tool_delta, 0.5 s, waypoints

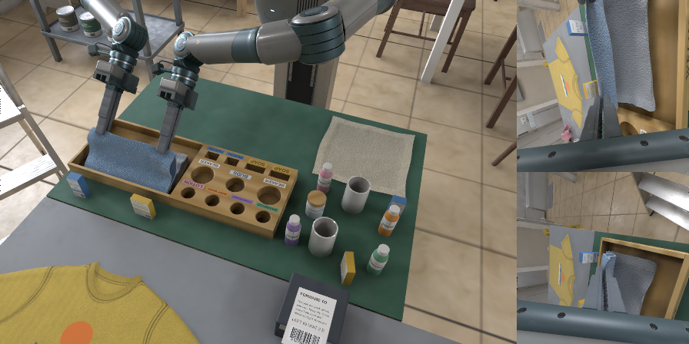R -392 719 759, -27 64 -72, 23 77 60, 5. L -225 720 695, -27 64 -72, 22 77 60, 5. Camera 1579, 1 76 65, 100 -2 0

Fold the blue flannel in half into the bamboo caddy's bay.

R500535496500500500501 L500535496500500500501
